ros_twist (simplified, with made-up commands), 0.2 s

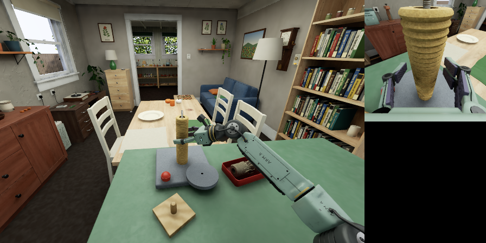R 820 135 172, 31 87 -38, 94 -34 0, 84. Base. Camera 247 19 520, 89 18 -42, 20 -98 0

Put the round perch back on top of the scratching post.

twist: {linear: {x: -0.085, y: -0.159, z: 0.037}, angular: {x: 0.14, y: 0.21, z: -0.17}}
gripper: {position: 0.080}
cmd_vel: {linear: {x: 0.000, y: 0.000}, angular: {z: 0.00}}
